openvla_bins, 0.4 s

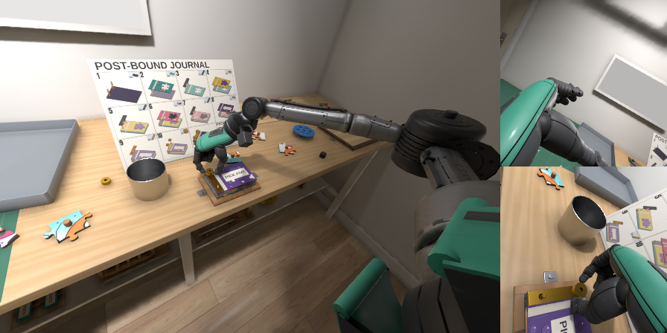R -115 10 557, -14 76 63, -99 -13 -6, 14, tips 15 27 124, 16 67 125, 7 45 69, -10 42 62, -21 40 56. L -487 137 -33, 14 -51 85, 82 54 19, 96, tips 15 12 123, 21 -106 124, 4 -106 125, -13 -107 122, -28 -104 102. Base. Head -37 29. Camera 439, 15 -75 -64

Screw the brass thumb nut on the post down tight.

128 128 128 128 128 128 0 122 137 127 135 119 127 128 128 128 128 128 128 128 128 128 128 128 128 128 128 128 255 128 128 128 128 128 128 128 128 128 128 128 128 128 128 128 128 128 128 128 128
